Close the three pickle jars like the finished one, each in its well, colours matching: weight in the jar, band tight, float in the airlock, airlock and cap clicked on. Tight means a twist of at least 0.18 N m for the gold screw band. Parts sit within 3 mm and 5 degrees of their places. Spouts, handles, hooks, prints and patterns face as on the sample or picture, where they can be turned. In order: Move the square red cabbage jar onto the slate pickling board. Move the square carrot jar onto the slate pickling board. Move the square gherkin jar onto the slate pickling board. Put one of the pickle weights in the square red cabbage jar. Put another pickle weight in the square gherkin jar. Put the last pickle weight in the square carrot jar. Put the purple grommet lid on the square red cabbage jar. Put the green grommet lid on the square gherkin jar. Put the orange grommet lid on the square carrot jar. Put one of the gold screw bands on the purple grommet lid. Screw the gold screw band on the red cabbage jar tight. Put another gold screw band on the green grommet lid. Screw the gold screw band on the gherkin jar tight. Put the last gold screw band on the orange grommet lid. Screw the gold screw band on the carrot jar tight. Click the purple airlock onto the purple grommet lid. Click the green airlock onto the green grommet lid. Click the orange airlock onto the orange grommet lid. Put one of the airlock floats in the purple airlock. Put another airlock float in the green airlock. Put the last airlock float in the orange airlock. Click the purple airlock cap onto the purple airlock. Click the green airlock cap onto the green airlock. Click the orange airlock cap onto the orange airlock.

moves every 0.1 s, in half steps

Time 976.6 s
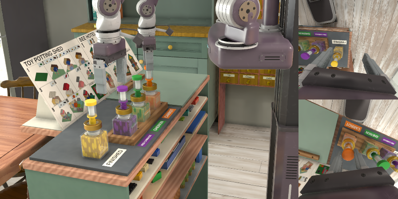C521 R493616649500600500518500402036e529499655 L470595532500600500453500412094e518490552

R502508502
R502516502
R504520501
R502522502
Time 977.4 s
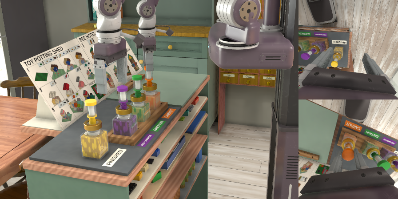C521 R493617649499600500518500402036e528500655 L470596532500600500453500412094e518490552

R502490502
R504484501
R504484501
hold
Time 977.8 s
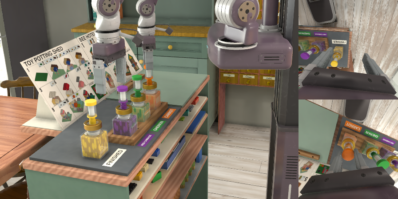C521 R493615649500600500518500402036e529499655 L470595532500600500453500412094e518490552

hold
hold
R500500500
R500506500
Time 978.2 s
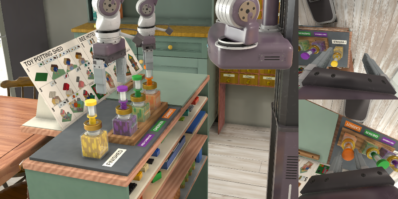C521 R493616649500600500518500402036e529499655 L470595532500600500453500412094e518490552

R502508500
R502506502500500500520
hold
hold
